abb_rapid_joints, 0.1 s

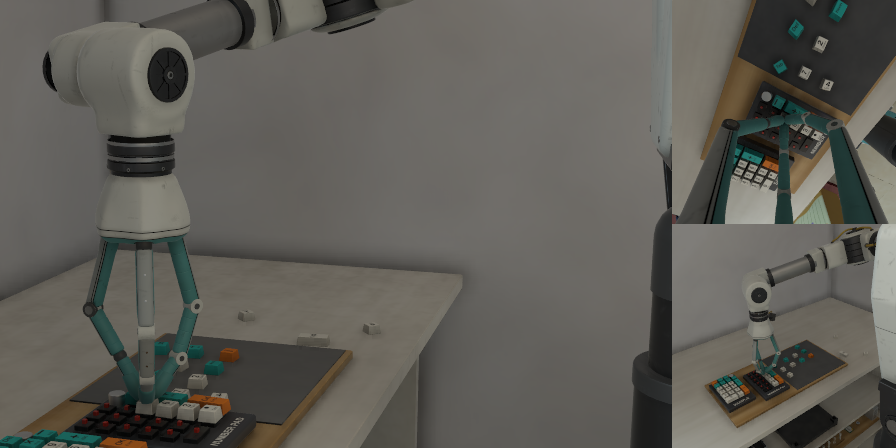R joints 77 23 -97 86 -103 77 73, 498 4 55, 1 0 -100, -99 12 -1, 2, tips 0 -6 200, 7 4 199, -7 4 199. Torso joints 396. Base. Camera 138 891 399, 20 -96 -20, -98 -20 1
MoveAbsJ [77.3,22.6,-96.9,86.0,-102.8,77.2,72.6], vmax, fine, tool0;
g_MoveTo 1.7;
Set_thumb [0.0,-6.1,199.6];
Set_index [6.9,3.8,199.3];
Set_middle [-6.7,3.9,199.3];
Set_torso [395.6];
Set_base [0.0,0.0,0.0];

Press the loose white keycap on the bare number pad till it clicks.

MoveAbsJ [76.0,22.1,-97.4,84.5,-103.5,76.1,72.0], vmax, fine, tool0;
g_MoveTo 0.0;
Set_thumb [0.0,-3.8,199.2];
Set_index [3.9,2.2,199.4];
Set_middle [-2.8,1.9,199.3];
Set_base [0.1,0.1,0.0];
